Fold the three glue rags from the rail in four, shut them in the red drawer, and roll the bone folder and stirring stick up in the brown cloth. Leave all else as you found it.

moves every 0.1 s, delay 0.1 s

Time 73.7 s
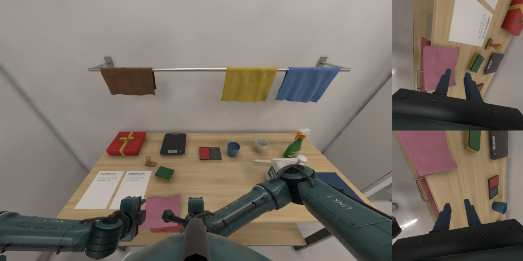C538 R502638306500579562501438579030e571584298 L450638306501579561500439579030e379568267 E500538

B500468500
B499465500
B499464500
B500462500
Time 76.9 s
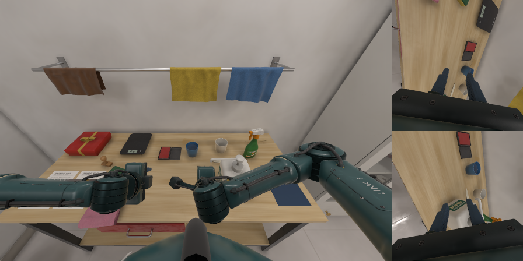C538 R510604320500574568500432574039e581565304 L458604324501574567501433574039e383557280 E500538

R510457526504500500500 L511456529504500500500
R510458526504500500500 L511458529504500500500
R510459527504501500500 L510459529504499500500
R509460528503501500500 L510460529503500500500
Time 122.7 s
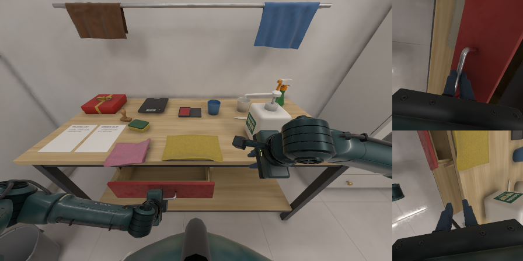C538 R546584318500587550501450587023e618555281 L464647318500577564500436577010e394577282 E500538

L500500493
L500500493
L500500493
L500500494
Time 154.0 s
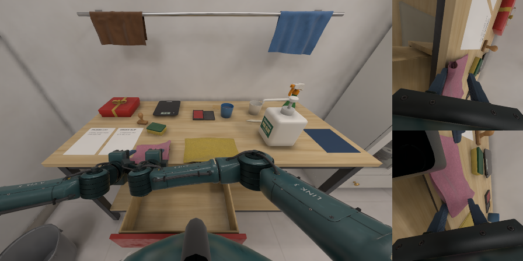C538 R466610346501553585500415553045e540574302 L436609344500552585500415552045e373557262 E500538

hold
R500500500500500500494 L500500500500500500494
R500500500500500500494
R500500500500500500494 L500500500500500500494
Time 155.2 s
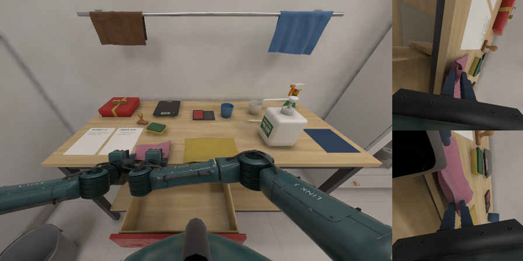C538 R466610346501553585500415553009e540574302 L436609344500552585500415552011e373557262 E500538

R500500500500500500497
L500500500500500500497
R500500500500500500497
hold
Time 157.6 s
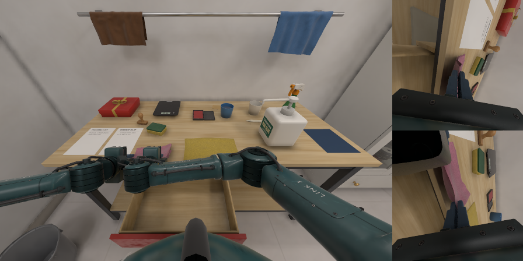C538 R466603340500562578500422562003e541571304 L436603339500562578500422562004e372552260 E500538

R502486487492500500500 L502487489492500500500
R504485486492500500500 L503485489492499500500
R506484486492500500500 L504484487491499500500
R507484486491500499500 L507483486491500500500
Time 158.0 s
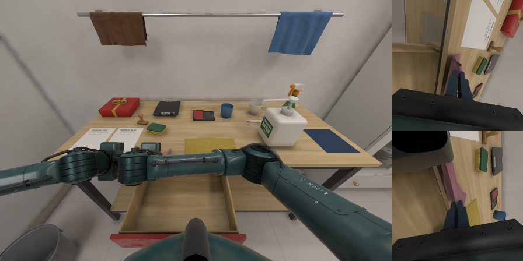C538 R468597334499571571500429571003e542569304 L437597334500571570500430571004e371549260 E500538

R508485486491500499500 L508484486491500500500
R509488488491500500500e504495503 L509488487491500500500
R509492490491500500500e505492504 L509492489491500500500
R508497493492501500500e506492504 L508498492492500500500
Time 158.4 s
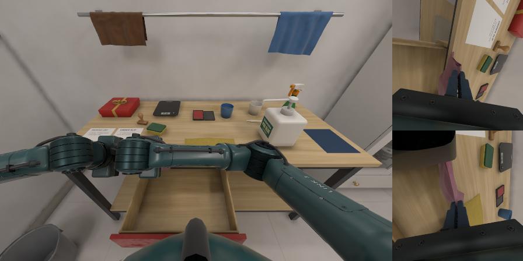C538 R471592329499579561500439579003e543567306 L441592328500580561500439580004e372547264 E500538

R506503494493501500500e506495503 L506503495493500500500
R506510495494500500500e508496503 L506510496494500500500
R506515496494500499500e510494504 L506515496494500500500
R506521497494500500500e510495503 L506521496494500500500
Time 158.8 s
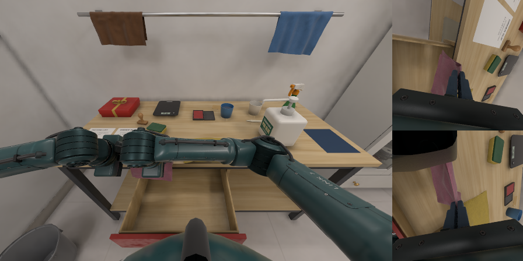C538 R474595326500584554500446584003e546564307 L443595326500585553500447585004e374547268 E500538

R505524497494500500500e510498502 L506524497494500500500
R505523498495500500500e509501501 L505523498496500500500
R504518499497500500500e506506499 L503518498497500500500
R502510499498500500500e503505499 L501510499
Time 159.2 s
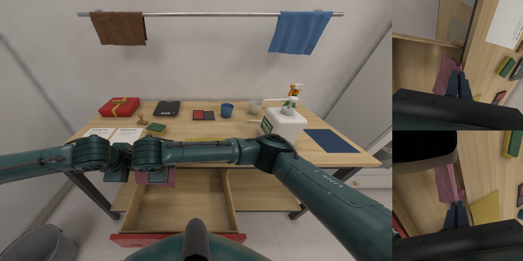C538 R476604326500588548500452588003e550565307 L445604325500588547500453588004e376550271 E500538

R500504499
L500500500
hold
L500500500
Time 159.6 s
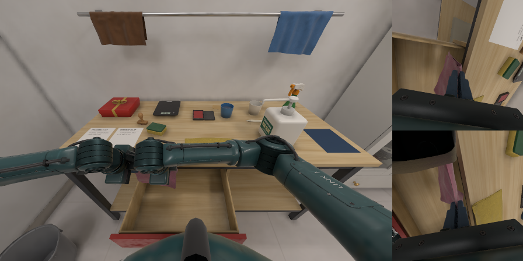C538 R476605325500588547500453588003e550565307 L445605325500588547500453588004e376550271 E500538

hold
hold
R500499500
hold
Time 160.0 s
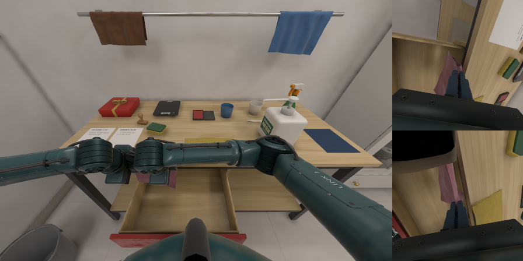C538 R476605325500588547500453588003e550565307 L445605325500588547500453588004e376551271 E500538

hold
hold
hold
hold
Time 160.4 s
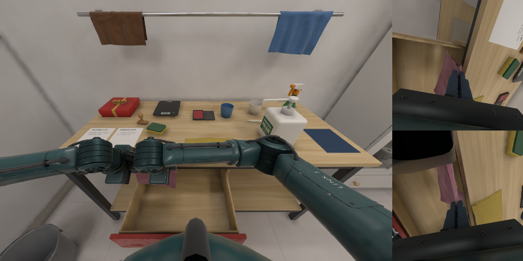C538 R476605325500588547500453588003e550565307 L445605325500588547500453588004e376551271 E500538

hold
hold
hold
hold
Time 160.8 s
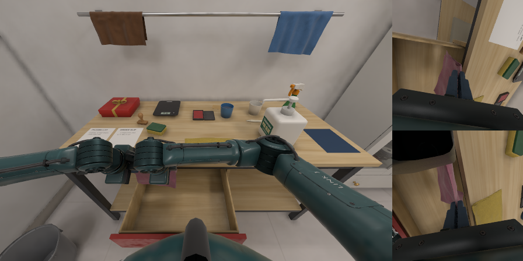C538 R476605325500588547500453588003e550565307 L445605325500588547500453588004e376551271 E500538

hold
hold
hold
hold
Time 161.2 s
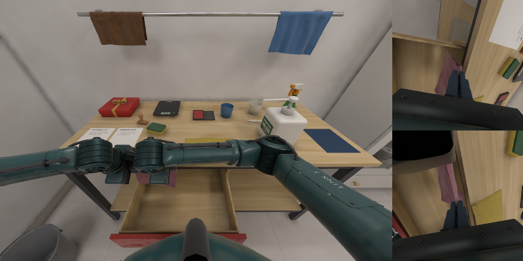C538 R476605325500588547500453588003e550565307 L445605325500588547500453588004e376551271 E500538

hold
hold
hold
hold
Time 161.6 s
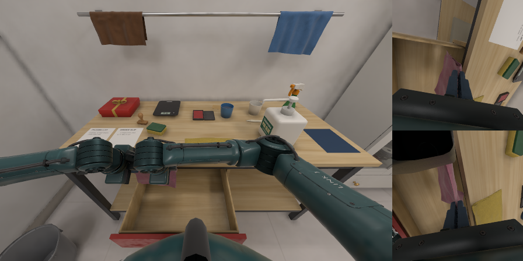C538 R476605325500588547500453588003e550565307 L445605325500588547500453588004e376551271 E500538

hold
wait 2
R500501500
R500503500 L500503501
R501505501501500500500 L501505501
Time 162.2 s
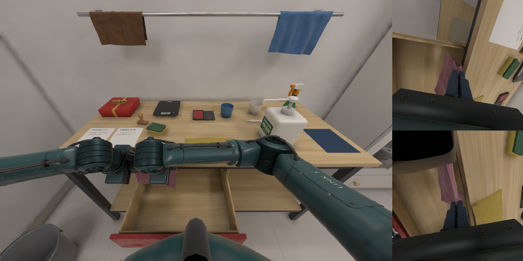C538 R476605325500588547500453588003e550565307 L445605326500588547500453588004e376551271 E500538

R501506502 L501506501501500500500
R501505501 L501506501
R501505501501500500500 L501506501501500500500
R501506501 L501505502
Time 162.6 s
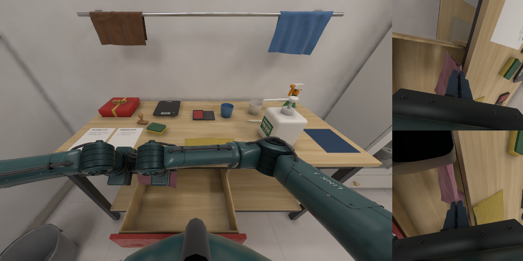C538 R476607326500587549500451587003e551566307 L446608326500588548500452588004e377552271 E500538

R500506502 L500505502501500500500
R500505502501500500500 L500506501
R500505501 L501506501501500500500
R501506501 L501505501
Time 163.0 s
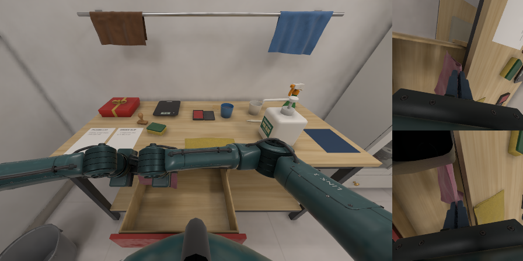C538 R477610327500587550500450587003e551567307 L446610327500587549500451587004e377553272 E500538

R501506501 L501505501501500500500
R501506501501500500500 L501505502
R501506502 L501505502501500500500
R501506502501500500500 L501506501
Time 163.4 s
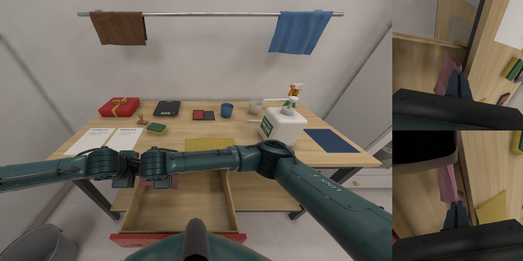C538 R477612327500586551500449586003e551569306 L446612327500586550500450586004e377554272 E500538

R500505502 L500506501501500500500
R500505501501500500500 L500506502
R500505502 L500505502501500500500
R500506502 L500505502
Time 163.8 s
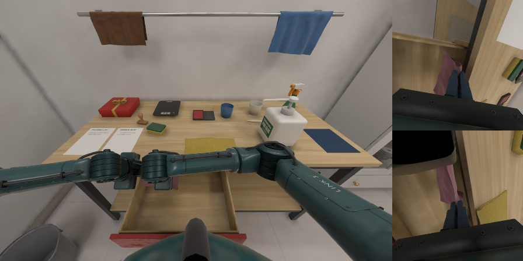C538 R477614328500586552500448586003e552569306 L446615328500586551500449586004e378555272 E500538

R501506502501500500500 L500505502501500500500
R500505502 L500505502
R500505502501500500500 L501505502501500500500
R500506502 L500506502
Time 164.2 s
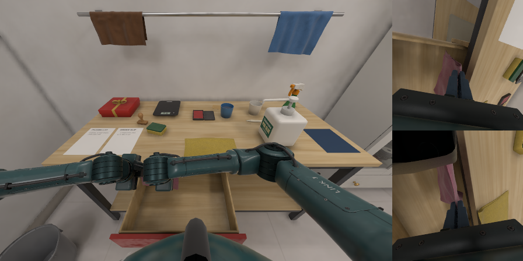C538 R477617329500585553500447585003e552570306 L447617329500585552500448585004e378557273 E500538

R500506501 L500506502501500500500
R500505502501500500500 L500505502
R500505503 L501505502
R500505503 L500505503501500500500
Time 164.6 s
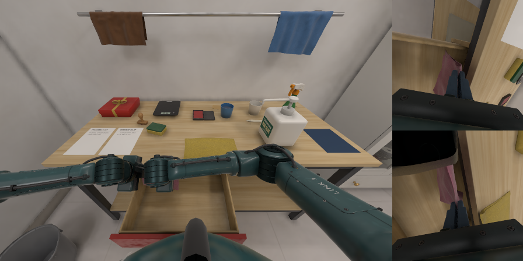C538 R477619330500584554500446584003e552571305 L447619330500585553500447585004e378558273 E500538

R500505503 L500505503e501499502
R500505503501500500500 L500505503
R500505503 L500505503
R500505502 L500506502
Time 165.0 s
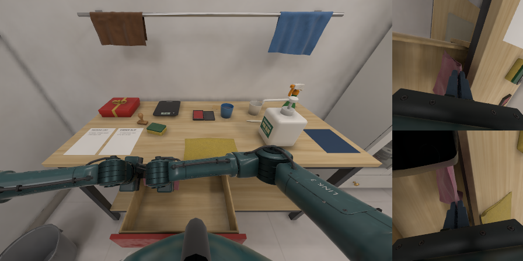C538 R477622331500584554500446584003e552572305 L447621331500584554500446584004e379558274 E500538

R500505502 L500505503501500500500
R500506503501500500500 L500505503
R500506503 L500505503501500500500
R500505502 L500505503
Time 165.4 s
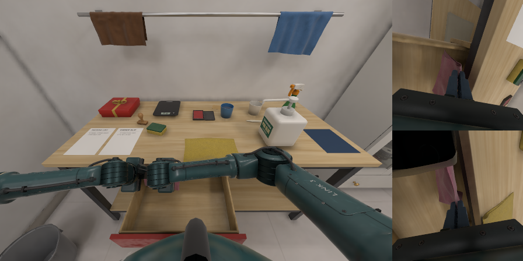C538 R477624332500583555500445583003e552573305 L447624332500584555500445584004e380559274 E500538

R500504502 L500505502
R500505503 L500505502
R500505503501500500500 L500505503501500500500
R500505503 L500505503
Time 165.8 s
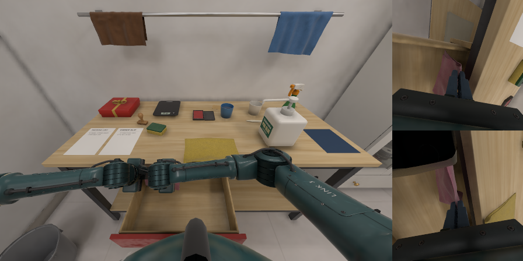C538 R477626333500583556500444583003e552574304 L447626333500583555500445583004e380560274 E500538

R500505503 L500505503501500500500
R500505503 L500505503
R500506502 L500506502
R500506501 L500506501
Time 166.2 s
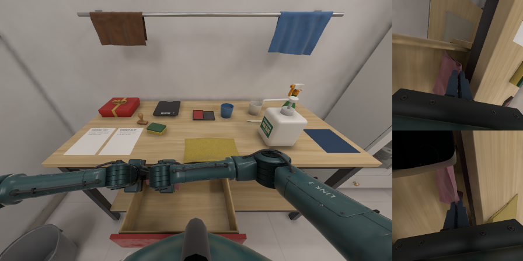C538 R477628334500583556500444583003e551575304 L447628335500583556500444583004e381561275 E500538

R500506500 L500506500
R500506500 L500506500
R500506500 L500506500
R500506500 L500506500499500500500
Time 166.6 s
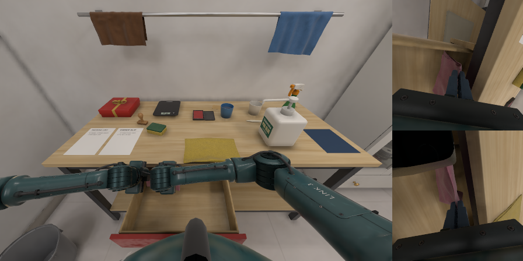C538 R477631335500583556500444583003e551576303 L447631335500583556500444583004e381563275 E500538

R500506499498500500500 L500506499498500500500
R500506498497500500500 L500506498497500500500
R499505497497500500500 L500506497497500500500
R499505496498500500500 L500506497497500500500
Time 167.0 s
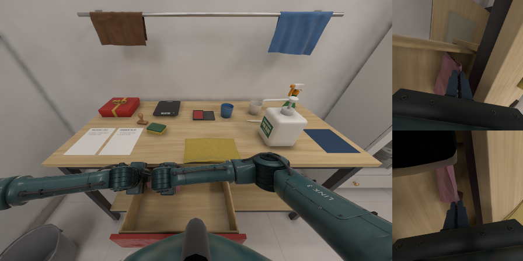C538 R477633334500585553500447585003e551577303 L447633334500585553500447585004e382563275 E500538

R500505496497500500500 L500506496
R501506497497500500500 L500505496497500500500
R500506497497500500500 L500505496497500500500
R500506496497500500500 L500505497497500500500
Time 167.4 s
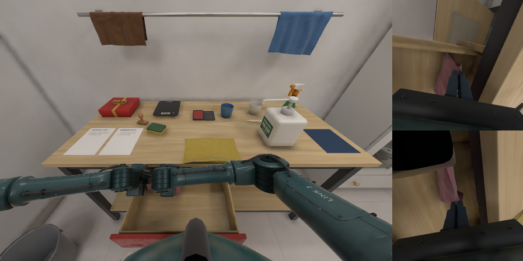C538 R477636332500587550500450587003e551578302 L447635333500587550500450587004e382564276 E500538

R500505496497500500500 L500506496497500500500
R500505496497500500500 L500505496497500500500
R500505496497500500500 L500505495497500500500
R500505495 L500504495497500500500
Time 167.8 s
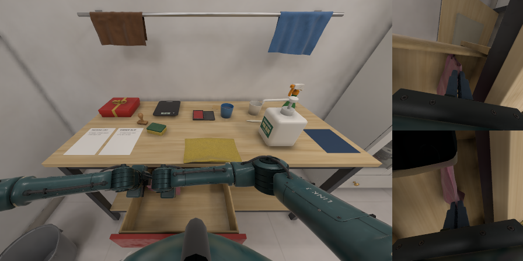C538 R477638331500589546500454589003e551579302 L447638331500589546500454589004e382564276 E500538

R500504495498499500500 L500504495497500500500
R500504495497499500500 L500504495497500500500
R500504495497500500500 L500505495
R500505495497501500500 L500505495498500500500
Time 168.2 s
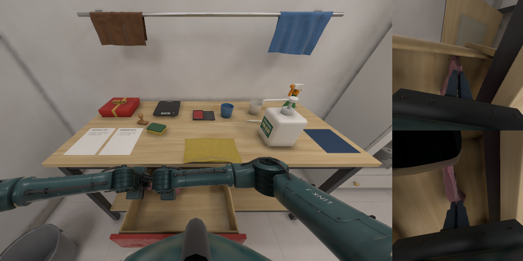C538 R477639329500590543500457590003e551580301 L447639329500590543500457590004e382564276 E500538

R500505495497500500500 L500504495497500500500
R500504495497500500500 L500504495497500500500
R500504495497500500500 L500504495497500500500
R500504495 L500504495497500500500
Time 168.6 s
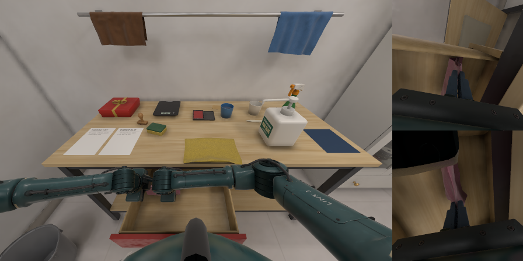C538 R477641327500592540500460592003e551581300 L447641327500592540500460592004e382565276 E500538

R500504495498500500500 L500504495
R500504495497500500500 L500505495498500500500
R500504495 L500505495497500500500
R500505495498500500500 L500504495497500500500
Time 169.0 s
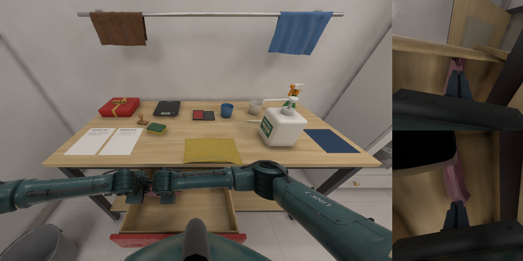C538 R477643325500593537500463593003e551582300 L447643325500593536500464593004e383565276 E500538

R500505495498500500500e499499501 L500504495498500500500
R500504495497500500500 L500504495498500500500e500498502
R500503496 L500505495498500500500
R500504495498500500500 L500504495498500500500
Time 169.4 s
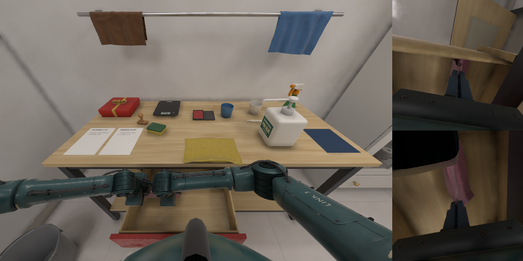C538 R477644323500594534500466594003e551582300 L447645323500594534500466594004e383565276 E500538

R500505495498500500500 L500504495497500500500
R500504495497500500500 L500504495
R500504495497500500500 L500504495498500500500
R500504495498500500500 L500504495498500500500
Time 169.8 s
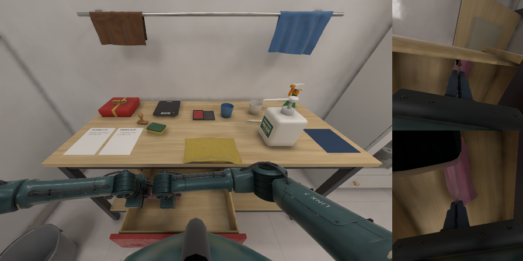C538 R477646320500595531500469595003e551583299 L447646321500595531500469595004e383565276 E500538

R500504495498500500500 L500504495497500500500
R500504495498500500500 L500505495
R500504495498500500500 L500505495498500500500
R500505495498500500500 L500504495498500500500
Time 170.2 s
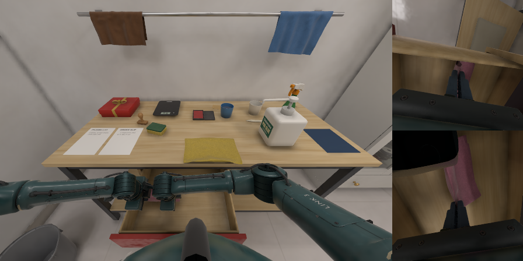C538 R477648318500596528500472596003e551584299 L447648319500596528500472596004e383566276 E500538

R500505495497500500500 L500504495497500500500
R500504495 L500504495
R500504495498500500500 L500504495498500500500
R500504495498500500500 L500504495498500500500
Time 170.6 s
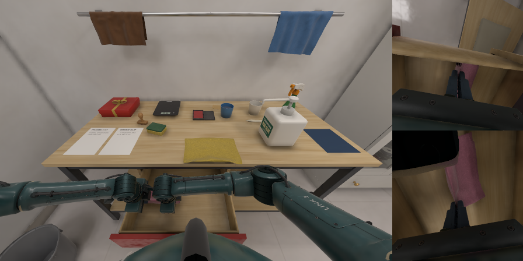C538 R477650316500597525500475597003e551585298 L447650316500597525500475597004e383566276 E500538

R500504495498500500500 L500504495498500500500
R500504495498500500500 L500504496498500500500
R500505495498500500500 L500505496498500500500
R500505496498500500500 L500505495498500500500
